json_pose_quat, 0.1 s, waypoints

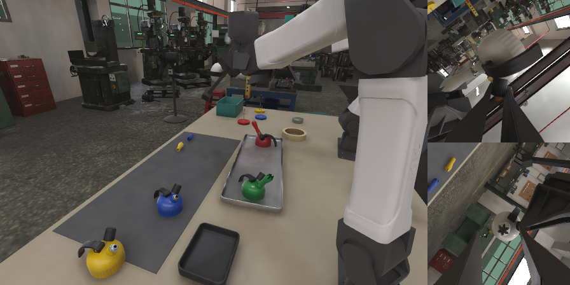R 403 -134 253, 75 61 -26, -28 64 71, 50. L 472 -74 292, 40 -92 -1, 63 26 73, 18. Camera 178 583 363, 41 -81 -43, -89 -46 1
{"right": {"position": [0.403, -0.134, 0.253], "rotation": [0.443, 0.057, 0.791, 0.418], "gripper": 0.050}, "left": {"position": [0.472, -0.074, 0.292], "rotation": [0.691, 0.595, 0.391, -0.122], "gripper": 0.018}}

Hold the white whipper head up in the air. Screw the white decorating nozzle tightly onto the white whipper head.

{"right": {"position": [0.399, -0.132, 0.264], "rotation": [0.556, -0.028, 0.792, 0.249], "gripper": 0.049}, "left": {"position": [0.472, -0.073, 0.292], "rotation": [0.692, 0.593, 0.394, -0.116], "gripper": 0.008}}
